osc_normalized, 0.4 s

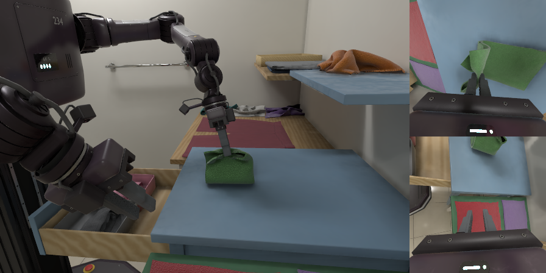R 430 -264 278, 45 43 -78, 87 0 50, 24. L 550 58 241, 26 -28 -92, 0 96 -29, 6. Base. Camera 586 -579 510, -14 93 -33, 99 14 -4

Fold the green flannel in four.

[0.000, 0.000, 0.000, 0.000, 0.000, 0.000, 0.57, 0.000, 0.021, 0.001, -0.035, 0.002, -0.001, 0.92, 0.000, 0.000, 0.000]
